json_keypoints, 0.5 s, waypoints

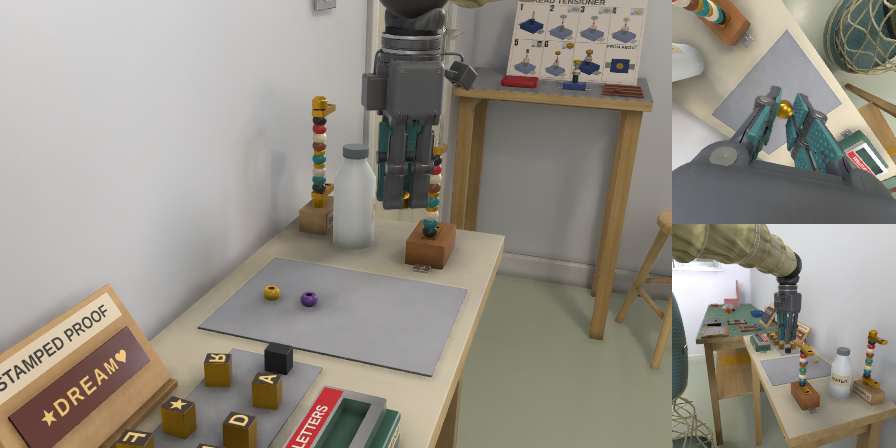R 600 -200 146, 0 1 -100, -61 80 1, 18. Camera 327 518 399, 41 -83 -36, -89 -45 2
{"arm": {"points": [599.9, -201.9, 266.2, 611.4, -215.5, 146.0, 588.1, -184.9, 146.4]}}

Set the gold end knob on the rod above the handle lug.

{"arm": {"points": [610.6, -289.4, 323.2, 624.3, -293.8, 203.1, 596.3, -283.1, 203.3]}}
